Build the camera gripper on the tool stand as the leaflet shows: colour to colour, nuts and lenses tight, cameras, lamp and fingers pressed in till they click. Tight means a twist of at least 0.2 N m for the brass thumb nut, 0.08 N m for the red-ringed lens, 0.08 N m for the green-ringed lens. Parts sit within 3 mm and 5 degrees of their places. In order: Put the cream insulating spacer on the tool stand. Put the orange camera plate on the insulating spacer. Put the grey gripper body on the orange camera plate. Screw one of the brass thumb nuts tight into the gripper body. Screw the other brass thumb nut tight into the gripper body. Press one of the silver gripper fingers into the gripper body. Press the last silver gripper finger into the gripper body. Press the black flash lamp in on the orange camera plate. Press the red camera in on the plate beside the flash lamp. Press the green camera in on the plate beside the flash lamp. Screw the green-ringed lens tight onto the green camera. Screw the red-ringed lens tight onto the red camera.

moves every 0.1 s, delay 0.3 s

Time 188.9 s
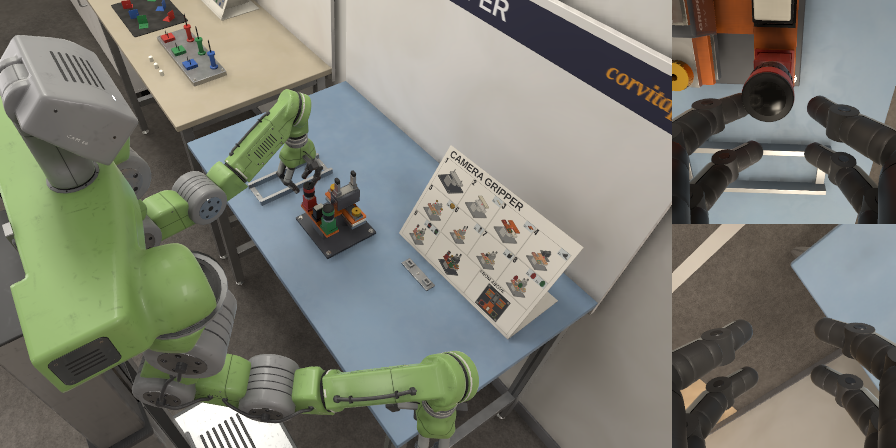C550 R543760333500600500505500600040t519472647i518528647m482527647r482473646e469719337 L476755496501600500416501445036t518522646i518471647m482477647r482523647e420714446

L480499534i500501500
L473499521
L481500498t500495499
L500500474t500499500
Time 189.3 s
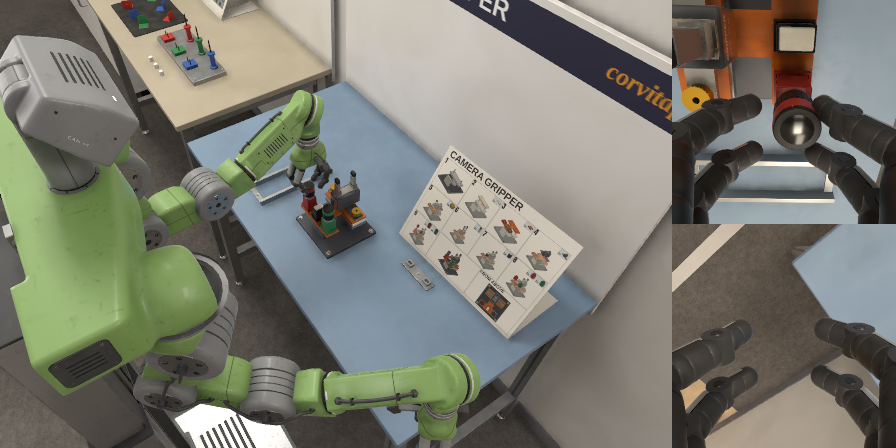C550 R543760332500600501505499600040t519472647i518528647m482527647r482473646e469719337 L477755502499600500416499446034t519527647i518478646m482477647r482523647e423713451

L518499465
L525500477
L518500501i500508498
L498499525i500503500
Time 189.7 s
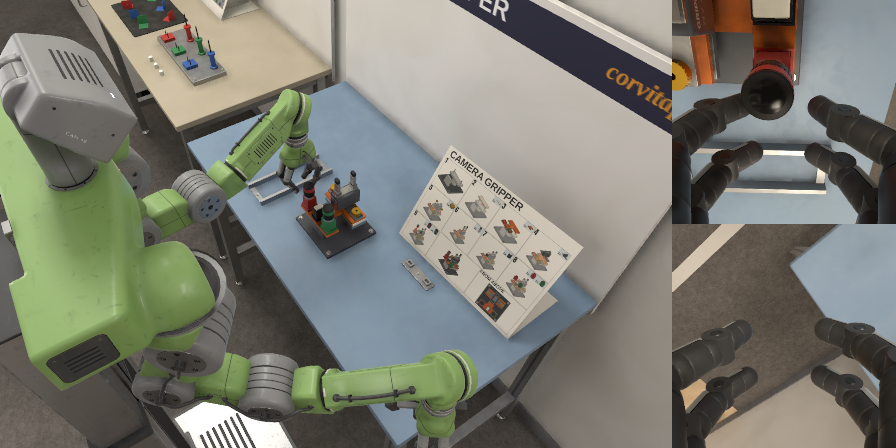C550 R543760333500600500505500600040t519472647i518528647m482527647r482473646e469719337 L474755498500600500416500445038t518523646i518469648m482477647r482523647e420714448

L479500535i500501500
L473499521
L481500497t500494499i500499500
L501499474t500499500
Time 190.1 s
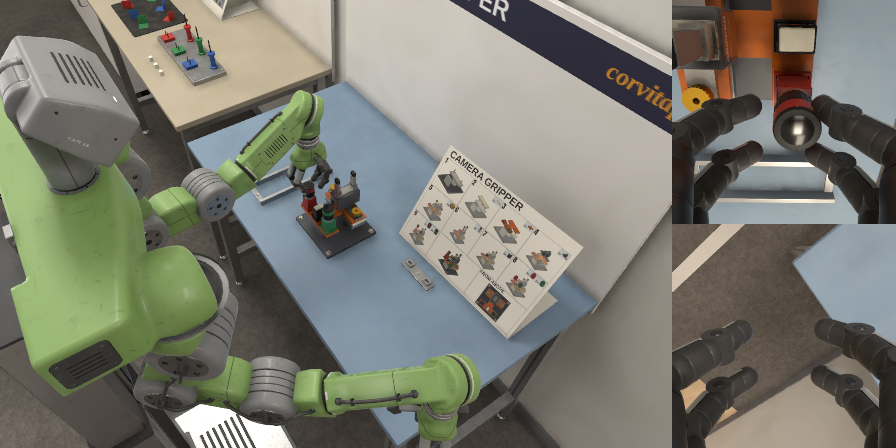C550 R543760332500600501505499600040t519472647i518528647m482527647r482473646e469719337 L478755500499600500416499446035t519528648i518478646m482477647r482523647e424714450

L518499465
L524500477i500505499
L517500501i500508499
L498499525i500503500
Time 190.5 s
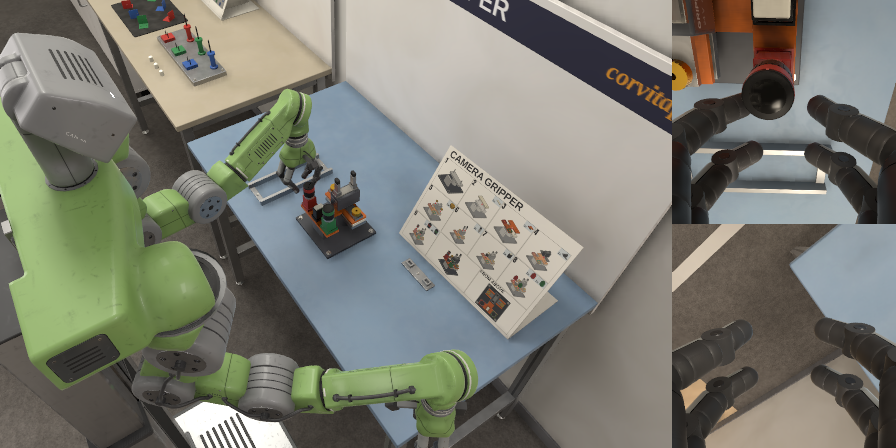C550 R543760333500600500505500600040t519472647i518528647m482527647r482473646e469719337 L474755498500600500416500445037t519523647i518469648m482477647r482523647e420715448

L480500535i500501500
L474499521
L481499497t499495499
L500499474
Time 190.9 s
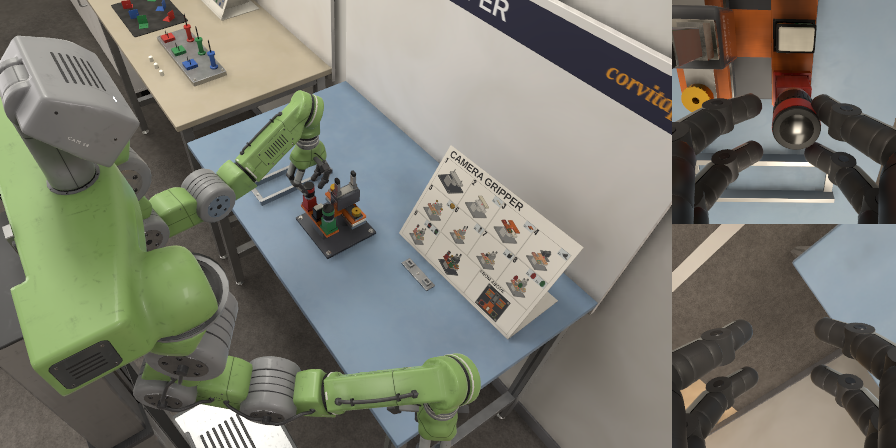C550 R543760332500600501505499600040t519472647i518528647m482527647r482473646e469719337 L478755500499600500416499446034t519528648i518478647m482477647r482523647e424714450

L518499465
L526500476
L518499500i500509498
L498499524i500503499
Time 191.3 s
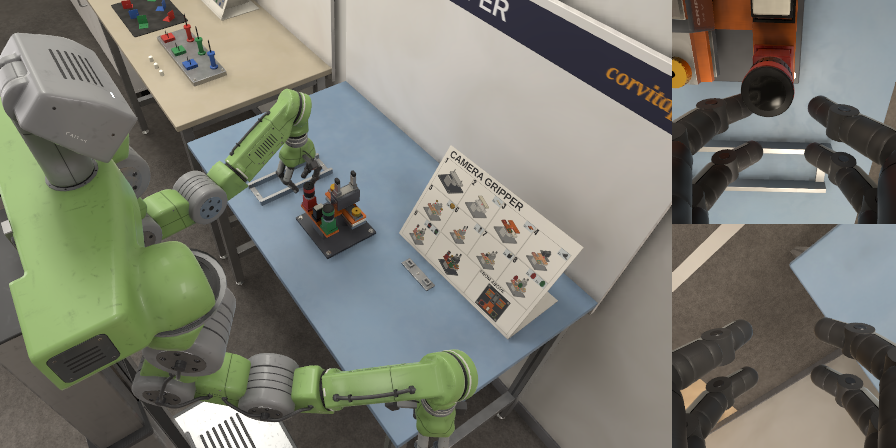C550 R543760333500600500505500600040t519472647i518528647m482527647r482473646e469719337 L474755498500600500416500445038t518523647i518469648m482477647r482523647e420715448

L481500534500499499500i500501500
L477500520501493499500t500498499i500499500
L484499501500487499500t500494498
L495500488500485500500
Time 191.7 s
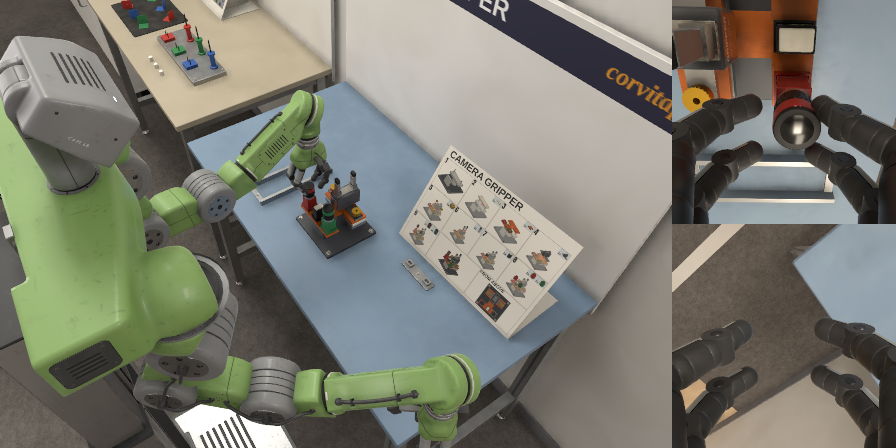C550 R543760332500600501505499600040t519472647i518528647m482527647r482473646e469719337 L479755500499600499416499445034t519528648i518478646m482477647r482523647e424715450

L503499485500484501500t500500501
L506499487500484501500t500501501
L505500490500486500500
L501500495500492500500i500501500
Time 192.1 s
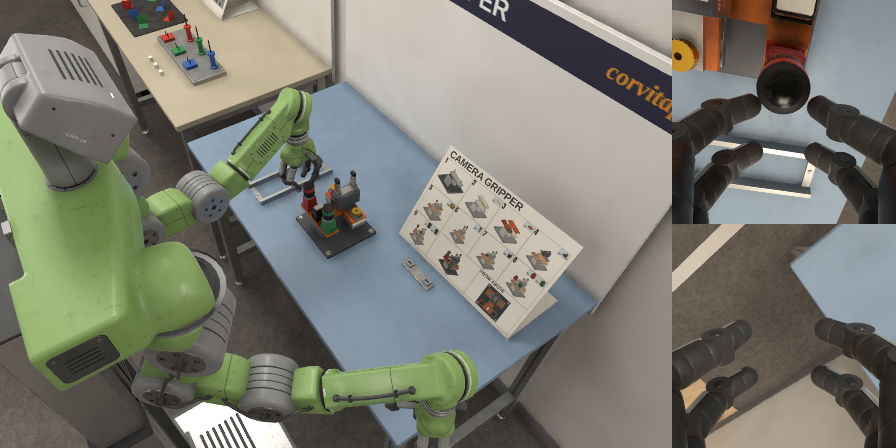C550 R543760333500600500505500600040t519472647i518528647m482527647r482473646e469719337 L474755501500600500427500431029t519522646i518477646m482477647r482523647e421716450

hold
Li500502500
hold
hold
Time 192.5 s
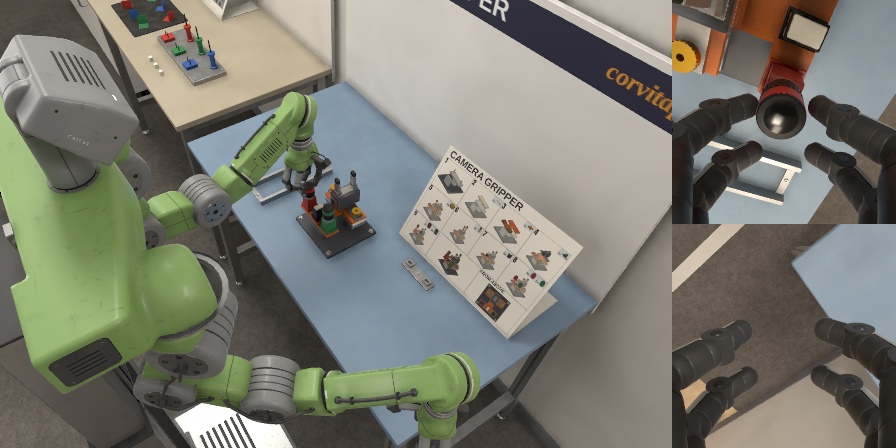C550 R543760333500600501505499600040t519472647i518528647m482527647r482473646e469719337 L476755497499600500440500420031t518523647i518476647m482477647r482523647e422718448

Li500503500
L499500501
L498501502i500504499
hold
hold
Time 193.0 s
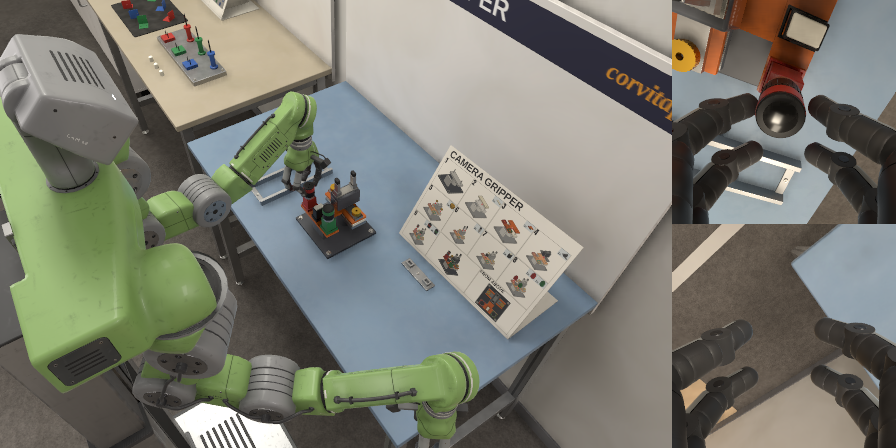C550 R543760333500600501505499600040t519472647i518528647m482527647r482473646e469719337 L476755497499600500440500420032t518523647i518476647m482477647r482523647e422718448

hold
Lt500496500i500501500m500504500r500497500
Lt500494500m500506500r500491500
Lt500494500m500506500r500495500
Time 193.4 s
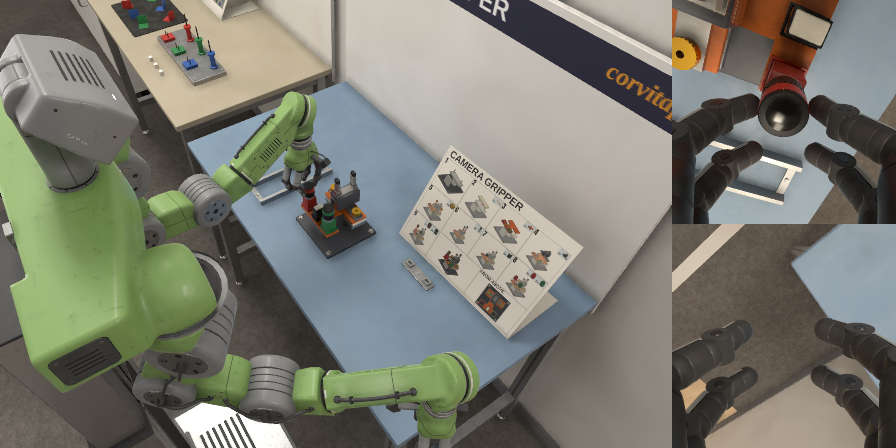C550 R543760333500600501505499600040t519472647i518528647m482527647r482473646e469719337 L475755498499600500440499420030t518523647i518477647m482477647r482523647e422718449

Lt500499499i500501500m500506500r500495500
Lt500496498i500504499m500503499r500498499
Lt500486495i500519494m500516493r500484494
Lt500476490i500533485m500528484r500471485
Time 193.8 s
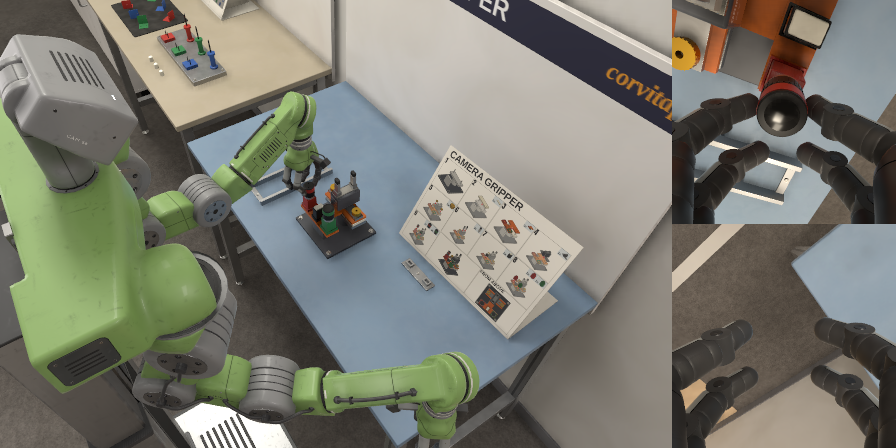C550 R543760333500600501505499600040t519472647i518528647m482527647r482473646e469719337 L475755498499600500440499420028t518520648i518476647m482483647r482517647e422718449

Lt500471485i500539479m500532480r500468480
L499499500500501499500t500472486i500538480m500524485r500476485
L500499502500508499500m500523486
Re501501500 L501499503501515499500e501494501
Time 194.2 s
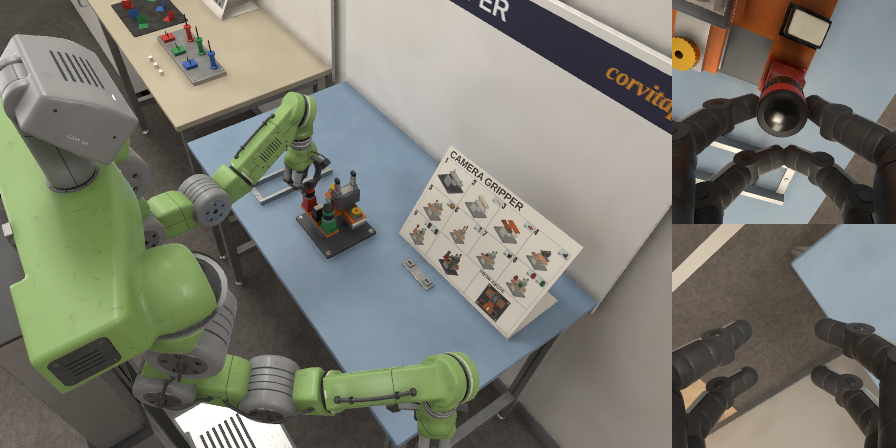C550 R543760333500600501505499600040t519472647i518528647m482527647r482473646e469719337 L475756498499600500440499420024t519518647i518478646m482495642r482505642e422718449

L502499503501517500500m500523487
L502499502500516500500
L501499502500513500500
L501499502500509499500
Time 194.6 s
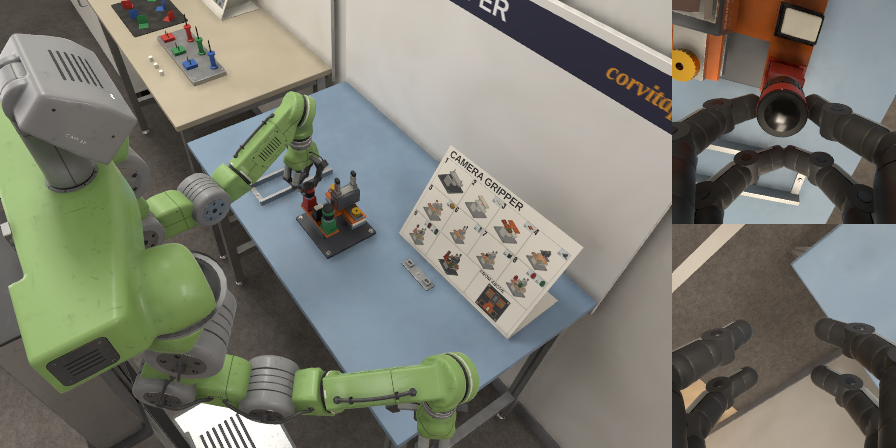C550 R543760333500600501505499600040t519472647i518528647m482527647r482473646e469719337 L476756498500600500429500430024t519518646i518478646m482495642r482505642e422717449

L501499501500507499500t498473487i500537481m500522486r500477486
L499500500500498500500
hold
hold
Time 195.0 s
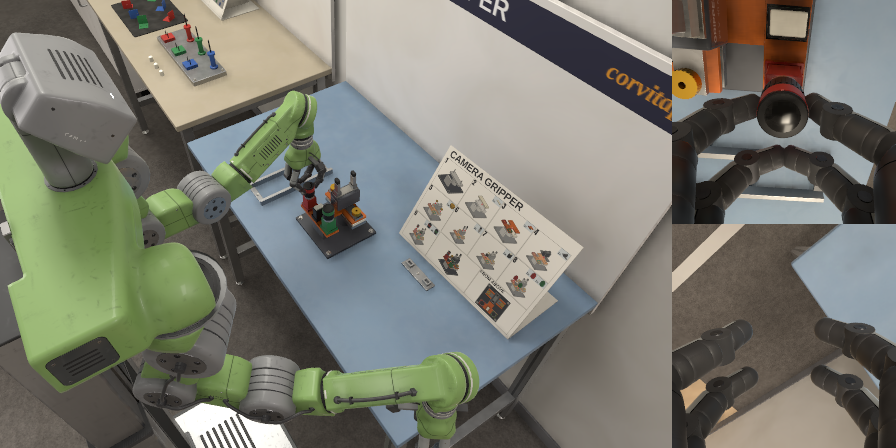C550 R543760333500600501505499600040t519472647i518528647m482527647r482473646e469719337 L476756499500600500418500442024t520518646i518479646m482495642r482505642e422716449

hold
hold
L499499502501504500500i501536482m500522487r500478487
L500499503501508500500
L500500504500510500500
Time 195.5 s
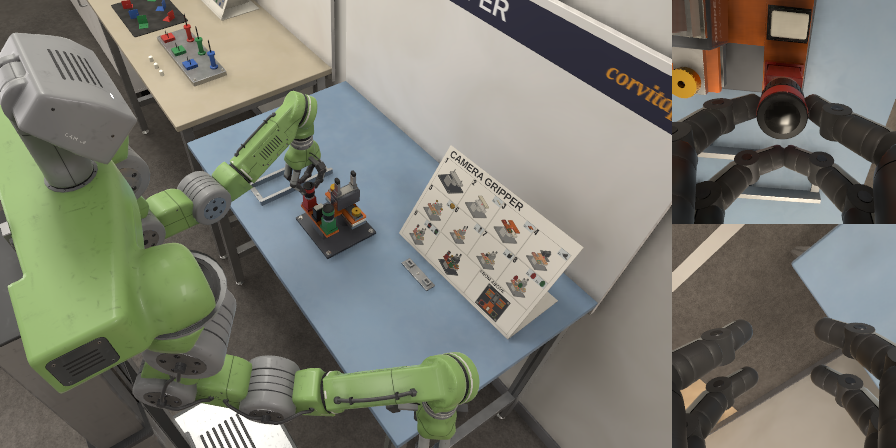C550 R543760332500600501505499600040t519472647i518528647m482527647r482473646e469719337 L476756499500600500420500439024t519518646i518479646m482496642r482505642e422716449

L500500504500509500500
L500500503501506500500
Li501535482m500521487
Li501535482
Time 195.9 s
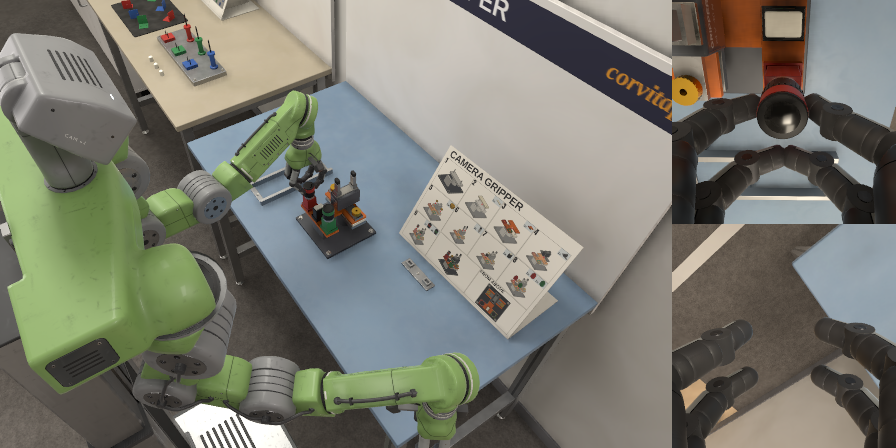C550 R543760332500600501505499600040t519472647i518528647m482527647r482473646e469719337 L477756499500600500415499448024t520518647i518479646m482496642r482506642e422715449

Li501535482
Lt499480491i501528488m500516491r500483491
L499499503t500493497i500510497m500506497r500494497
Lt500501500i500499500m500499500r500501500
L499498502t499501500m500499500
L498497501t499500500i500498500m500499500r500501500
L498493500t500500499i500497500m500498500r500502500
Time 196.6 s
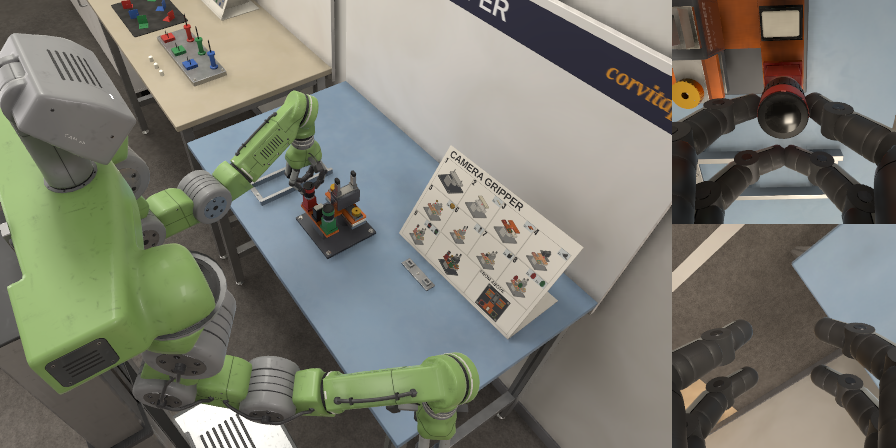C550 R543760332500600501505499600040t519472647i518528647m482527647r482473646e469719337 L477756499499600500413500450025t520519647i518479646m482495642r482506642e423715449

Re501501500 L498486501t500504499i500494500m500492501r500508501e500487502
L495477507500502500500t499511499i500489500m500481503r500518502
L490470515500504500500t499515500i500485500m500475503r500524503
L482468525499507500500t499516500i500483500m500474502r500525502
